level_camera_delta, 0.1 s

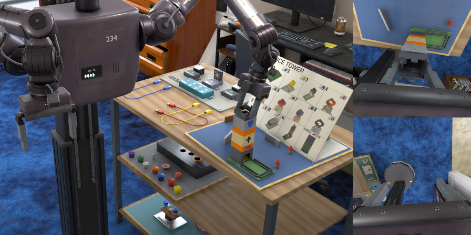R -297 650 1081, 0 100 0, -85 0 -53, 110. L 263 838 1613, -23 97 -6, 60 10 -79, 57. Base. Camera 1861, 1 48 88, 100 -2 0

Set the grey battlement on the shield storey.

R500500500500500500500 L499502502500500499497 B500500500
